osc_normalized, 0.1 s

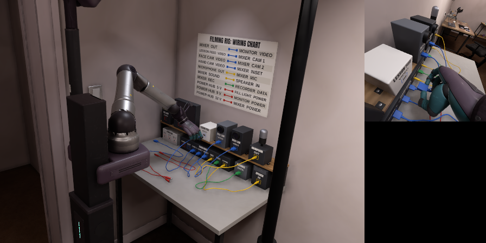R 629 95 151, 40 7 -92, 4 -100 -6, 6, tips 19 32 107, 18 62 108, 6 44 63, -10 42 57, -20 38 54. Base. Camera -591 -1021 858, 66 67 -34, 72 -69 5

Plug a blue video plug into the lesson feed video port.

[0.003, -0.004, 0.002, 0.000, 0.000, 0.000, 1.00, 0.000, 0.000, 0.000, 0.000, 0.000, 0.000, 0.000, 0.000, 0.000, 0.000, 0.000, 0.000, 0.000, 0.000, 0.000, 0.000, 0.000, 0.000]
